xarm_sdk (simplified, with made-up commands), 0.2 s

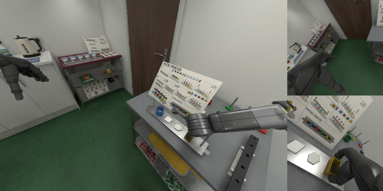R 381 -295 48, 1 -1 -100, 56 -83 1, 52, tips 15 13 124, 24 80 126, 7 80 125, -10 43 56, -22 41 51. L 472 370 324, 0 0 -100, -100 0 0, 96, tips 15 12 123, 21 -106 124, 4 -106 125, -13 -107 122, -28 -104 102. Base. Head -6 33. Camera 134 -8 525, 78 -8 -62, -10 -100 1
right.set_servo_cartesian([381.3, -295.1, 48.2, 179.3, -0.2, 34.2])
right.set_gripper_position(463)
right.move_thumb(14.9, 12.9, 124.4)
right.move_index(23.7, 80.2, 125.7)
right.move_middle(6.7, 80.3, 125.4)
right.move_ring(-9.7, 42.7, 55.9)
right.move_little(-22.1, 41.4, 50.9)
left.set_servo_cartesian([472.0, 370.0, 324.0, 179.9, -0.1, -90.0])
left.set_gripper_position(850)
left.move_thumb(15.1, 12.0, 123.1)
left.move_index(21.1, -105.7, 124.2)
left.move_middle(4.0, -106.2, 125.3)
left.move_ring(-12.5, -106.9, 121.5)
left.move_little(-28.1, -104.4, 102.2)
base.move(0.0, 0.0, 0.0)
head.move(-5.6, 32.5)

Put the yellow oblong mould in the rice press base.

right.set_servo_cartesian([381.8, -294.8, 47.6, 179.3, -0.2, 34.2])
right.set_gripper_position(506)
right.move_thumb(14.9, 10.2, 124.5)
right.move_index(23.8, 82.9, 126.0)
right.move_middle(6.4, 83.0, 125.7)
right.move_ring(-9.8, 42.3, 56.2)
right.move_little(-21.8, 41.4, 50.9)
left.set_servo_cartesian([472.0, 370.0, 324.0, 180.0, -0.1, -90.0])
base.move(0.0, -0.2, 0.0)
